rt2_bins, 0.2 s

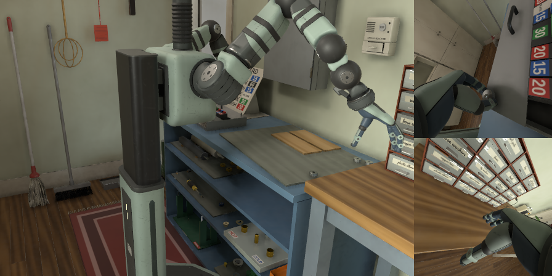R 343 -537 248, 0 0 -100, 77 -64 0, 81, tips 13 -10 103, 18 89 104, 3 90 105, -11 90 102. L 380 413 67, -1 0 -100, 77 -64 -1, 19, tips 17 -20 105, 14 -53 106, 5 -51 105, -8 -34 49. Base. Camera -446 -1083 566, 45 83 -33, 88 -48 1

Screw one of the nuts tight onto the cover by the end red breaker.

0 128 128 128 128 128 128 0 128 128 128 128 128 128 128 128 128 128 128 128 128 128 128 128 128 43 241 127 128 127 128 129 128 128 128 128 128 128 127 128 128 128
